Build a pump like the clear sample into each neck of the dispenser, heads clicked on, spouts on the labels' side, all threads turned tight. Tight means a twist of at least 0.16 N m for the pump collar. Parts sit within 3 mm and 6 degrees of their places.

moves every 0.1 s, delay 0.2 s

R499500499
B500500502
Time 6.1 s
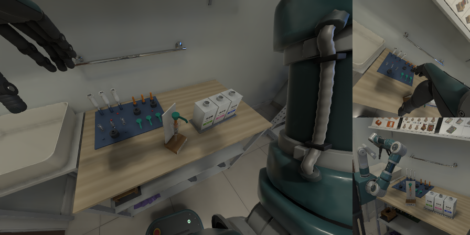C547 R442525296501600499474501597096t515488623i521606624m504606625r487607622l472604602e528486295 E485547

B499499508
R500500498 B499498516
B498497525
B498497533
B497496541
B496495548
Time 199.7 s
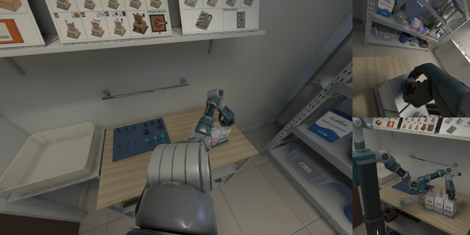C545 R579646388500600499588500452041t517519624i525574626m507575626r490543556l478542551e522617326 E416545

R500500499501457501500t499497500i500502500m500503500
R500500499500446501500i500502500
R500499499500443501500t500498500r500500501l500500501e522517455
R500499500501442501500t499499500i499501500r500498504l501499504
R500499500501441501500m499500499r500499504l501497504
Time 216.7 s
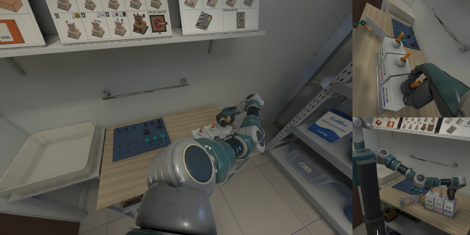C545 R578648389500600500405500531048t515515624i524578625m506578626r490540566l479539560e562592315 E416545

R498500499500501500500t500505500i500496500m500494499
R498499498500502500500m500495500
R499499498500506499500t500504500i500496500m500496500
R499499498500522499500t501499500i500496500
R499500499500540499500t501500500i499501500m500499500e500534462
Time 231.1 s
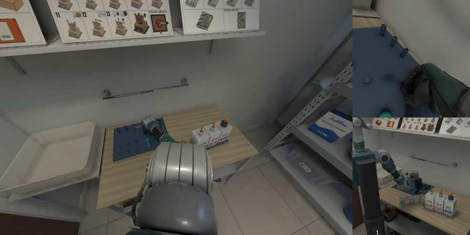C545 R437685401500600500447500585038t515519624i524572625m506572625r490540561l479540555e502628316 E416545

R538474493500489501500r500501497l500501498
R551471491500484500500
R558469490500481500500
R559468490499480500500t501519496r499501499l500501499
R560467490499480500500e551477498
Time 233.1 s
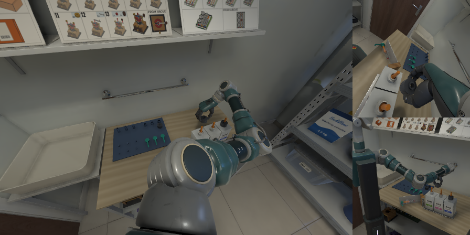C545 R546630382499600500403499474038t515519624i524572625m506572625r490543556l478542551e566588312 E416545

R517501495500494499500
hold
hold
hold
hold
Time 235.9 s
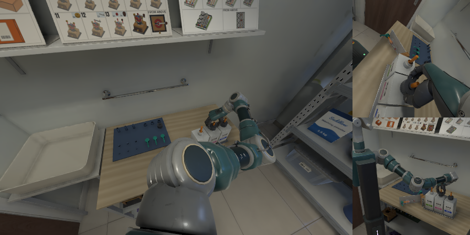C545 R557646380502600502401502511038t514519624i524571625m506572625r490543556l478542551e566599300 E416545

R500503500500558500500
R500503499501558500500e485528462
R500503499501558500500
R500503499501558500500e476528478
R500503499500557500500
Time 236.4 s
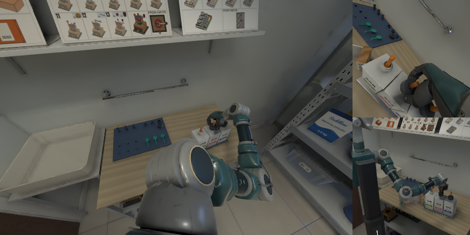C545 R557646381502600499467501594038t515519624i524571625m506571625r490543556l478542551e560614280 E416545

R500503499500557500500e464530502
R499503499501558500500
R499503499501558499500
R499503499500558499500
R499503499500558499500
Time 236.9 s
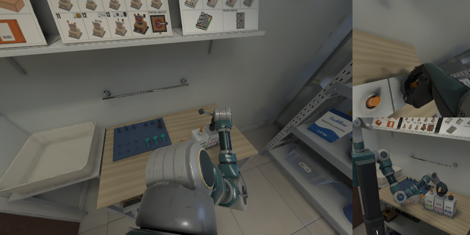C545 R558646381500600499554500584038t515519624i524571625m506571625r490543556l478542551e543628283 E416545

R498503499500558499500
R498502498500557499500e465501546
R498502499500557499500e461496550
R498502499500557499500t505520496e444491557
R497502499499554499500e436483559
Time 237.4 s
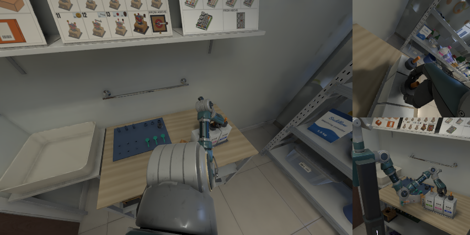C545 R558646380500600501599501488038t514519624i524571625m506572625r490543556l478542551e523631304 E416545

R496502499499535499500
R497502499499514499500
Rt504517496i498489498e495497505
hold
hold
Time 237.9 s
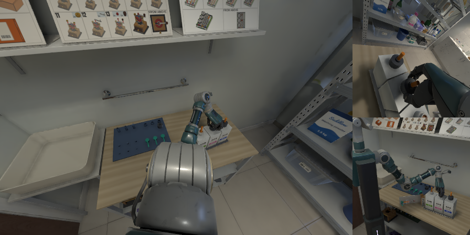C545 R558646380500600500586500449038t516520624i524573625m506573625r490543556l478542551e506626319 E416545

R499499499
hold
hold
R499500499
R499499499
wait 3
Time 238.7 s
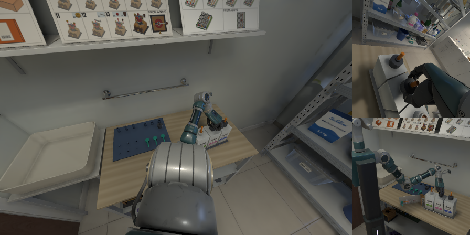C545 R558646379500600500586500449038t516520624i524573625m506573625r490543556l478542551e506626319 E416545

Rt501516497
R499501499500499500500t501508499i499495500m500495499
R498502499t500499500i500501500m500500501e493499503
R498502499500499500500m500501500e490498504
R498503500500495501500t500499500i500502500m500502500e488499502
R498503500500477501500t500498500i500502500m500502499e478505492
R499502499500459501500t500497500i500502500m500502500e480514478
R499500498500448500500i500502500m500502500
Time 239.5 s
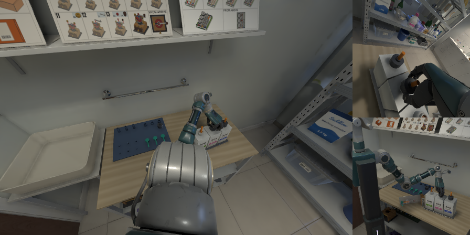C545 R558647380499600500592501461043t517518624i524577626m506576626r490543556l478542551e500627318 E416545

R500499499501444500500
R501499500501443500500
R501500500501444500500i500499500e534512462
R501500499501444501500m500501500r500499501l500499501
R501499499501443501500t499500500r500500503l500499504
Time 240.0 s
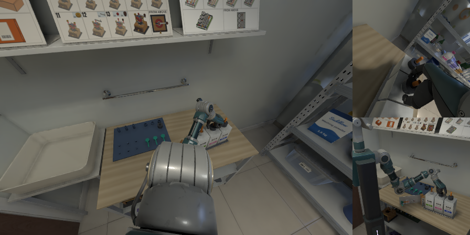C545 R558647380500600499589500546047t517516624i524579626m506578626r490543556l478542551e506636299 E416545

R500499499501443501500m500500499r500499504l500499503
R500499499501444502500r500499503l501499506
R500499499501444502500t499499500r500497504l501499504
R500499499501444502500r500498504l501499504e548479502
R499499499500444502500r500498503
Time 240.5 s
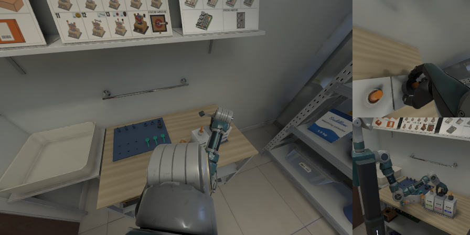C545 R557647380501600499497501600047t516516624i524578626m506578625r490541561l479539558e531632288 E416545

R498498499500443502500r500500502
R498498499500443501500r500500502
R498499499500443501500
R498498499500443501500e529459536
R498498498500444501500r500501501
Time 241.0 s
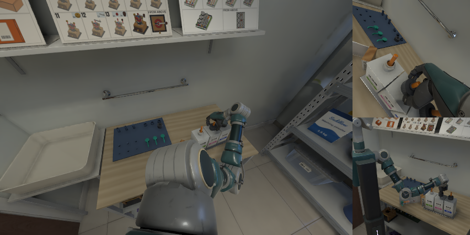C545 R557647380501600500419501559048t515515624i524578626m506578625r490540565l479539559e552617297 E416545

R499498498500444501500
R499498498499447501500
R499498498499466501500
R499498498500487500500
R499499498
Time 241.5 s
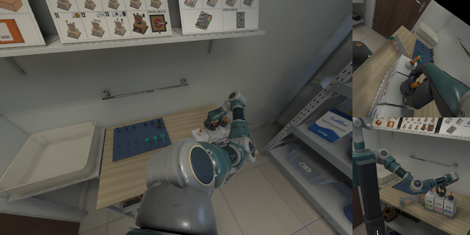C545 R557647379500600500406500466049t515515624i524578626m506578625r490540566l479539560e558600314 E416545

hold
Rt500503500i500497500m500498500
Rt500505500i500495500m500496500
R498500499500501500500i500495500m500496500
R498499498500502500500t500499500i500494500m500496500
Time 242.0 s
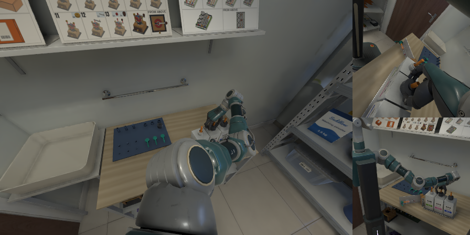C545 R557646379500600500407500462045t515516624i524575626m506576625r490540566l479539560e558600314 E416545

R498499498500506500500t500499500i500494500m500496500
R499500499500522500500i500499500m500496500
R499500499500541500500m500496500
R500500499500553499500m500496500
R500500499500556499500t501502500i499498499m500501500
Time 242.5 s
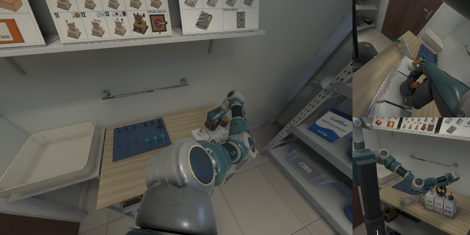C545 R557647379500600500401500483041t515514624i524571626m506571625r490540566l479539560e558605308 E416545

R500501500500556500500t501509499i499494499m500497499r500500499l500500499
R500501500500556500500t501516498i499491498m500493498r500500497l500500497
R500501500500557499500t501519497i499489498m500490497e474531468
R500501499500557499500r500500497l501501497
R500501499500557499500t501518497i498489498m499489497r500500497l501501497e464528482
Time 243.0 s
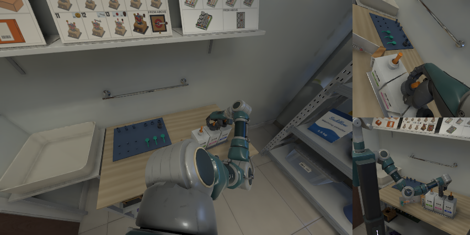C545 R557647380500600499432500574038t515517624i524570625m506571625r490540564l479539558e550621288 E416545

R500501498500556499500
R500501498500556499500r500500497l500500498e455523503
R500501498499557499500
R499501498499557499500r500500497l500500498
R499501497498557499500
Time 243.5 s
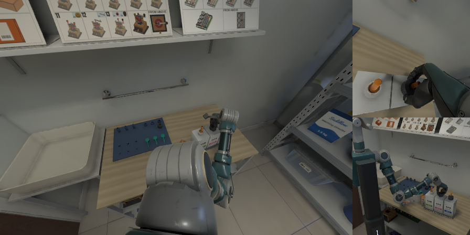C545 R558646380499600501537500593038t514518624i524570626m506571625r491540560l479540554e529634285 E416545

R499501497498557499500
R498501497498557499500r499501499l500501499
R497501497498556499500
R497501497498556499500e464482551
R496501498498557499500i499488497r500501499l500501499e452471560
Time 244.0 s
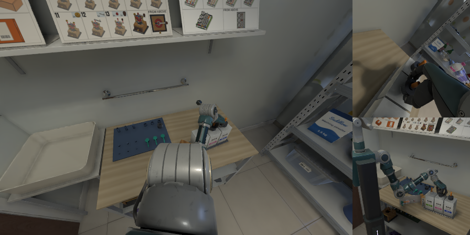C545 R559647380500600501598500517038t515518624i524570626m506571625r490541557l479541552e508634303 E416545

R495500498498553500500e450461563
R495500498498534500500e468469544
Rr500502499
R496500499499502501500
hold
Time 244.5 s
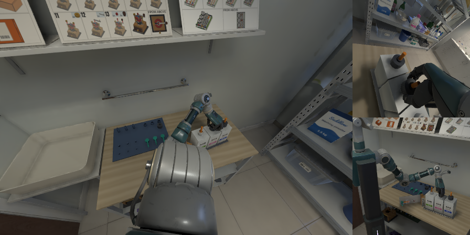C545 R559647379501600500586499449038t516518624i525570626m506571626r490542556l478542551e490622324 E416545

R499499499500500500500
hold
hold
hold
R499499499500500500500
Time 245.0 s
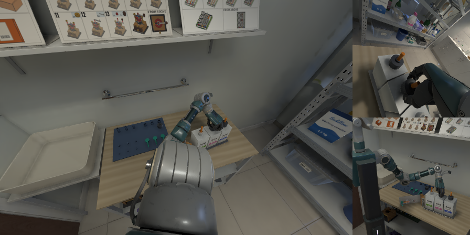C545 R559647379502600501585499448038t516518624i525570626m506571626r490543556l478542551e491622324 E416545

hold
Rt499518496
hold
Ri498490498m500491497
R497500499499499501500t500509499i499495499m500496499
R495500499499497502500t501500500i500501500m500501500e495496505
R495501500t500499500i500501500e492494506
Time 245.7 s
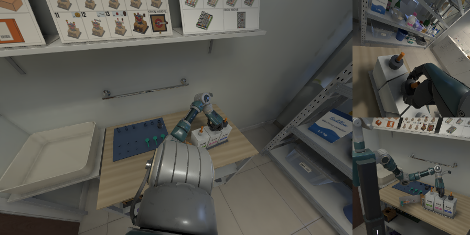C545 R559647379502600501585499448039t515517624i525570626m506571626r490543556l478542551e491622324 E416545

R495501500499497502500t500498500i500501500m500501500e493494506
R496501500499484502500t499498500i500501500m500501500e495504494
R497501500499465502500t499496500i500502500m500503500
R498501500500450501500i499506499m500506499r500499502l500499501
R499500500500445501500t499500500i499505499m500506499r500498506l500498505e513526460
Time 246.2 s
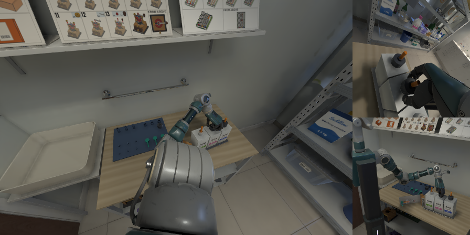C545 R558647379500600500598500479047t515513624i525576626m506575626r490543556l478542551e487624321 E416545

R500500500501443501500t500502500i498504499r500498504l500498504e527525458
R501500500501443501500i499500500m501500500r500497504l501499506
R501500500501443501500m500498500r500498504e540515466
R500499500501443501500t500501500l501500504
R500499500501443501500i500499500
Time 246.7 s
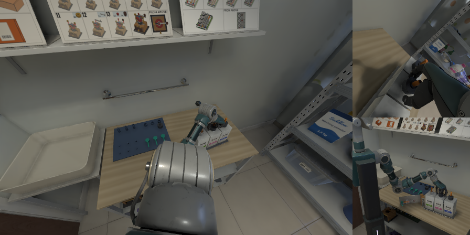C545 R558647380500600500570500572049t515515624i523579625m506579625r490539563l479539558e499635301 E416545

R500499499501443501500r500500502
R499499499500443502500r500501501
R499499499500443502500r500501501e553485500
R499499500500443502500
R498499500501443502500
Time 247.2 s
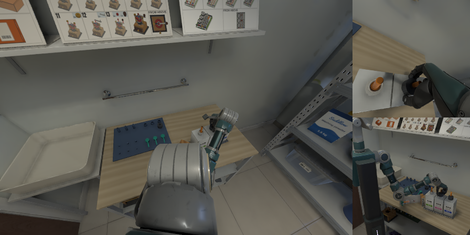C545 R558647380501600499486501599048t515515624i523579625m506578625r490540565l479539560e526633293 E416545

R498498499501442502500e553467514
R498498499500442502500e557458516
R499497498500443501500e551452523
R499498498500443501500e539449531
R498498498500443501500
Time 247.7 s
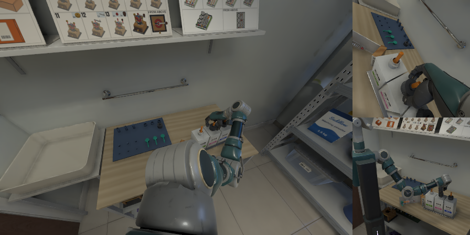C545 R557647380501600500408501539048t515515624i523579625m506578625r490540566l479539560e552616300 E416545

R498498498499444501500
R498497498499458501500
R499497498499480500500
R499498498500495500500
hold
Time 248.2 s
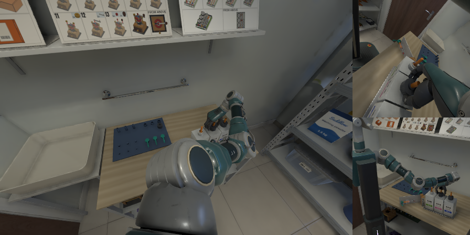C545 R557647379500600500407500463048t515515624i523579625m506578625r490540566l479539560e558600314 E416545

hold
Rt500505500i500495500m500495500
R498500499500501500500
R499500499500502500500t501500500i500495500m500495500
R499499498500502500500t500499500i500495500m500495500
